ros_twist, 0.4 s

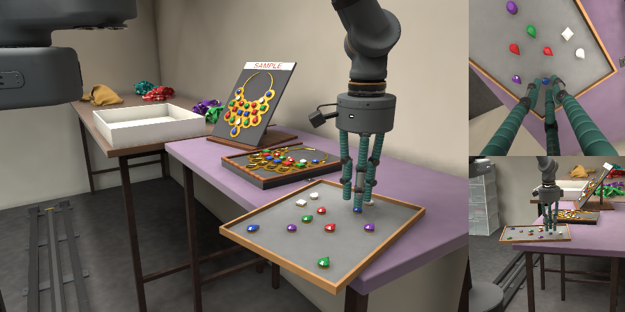R 607 -219 39, 1 1 -100, -27 96 1, 28. Camera 98 -652 325, 46 84 -30, 87 -49 -3

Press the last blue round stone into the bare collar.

twist: {linear: {x: 0.000, y: -0.004, z: -0.002}, angular: {x: 0.00, y: 0.00, z: 0.01}}
gripper: {position: 0.028}
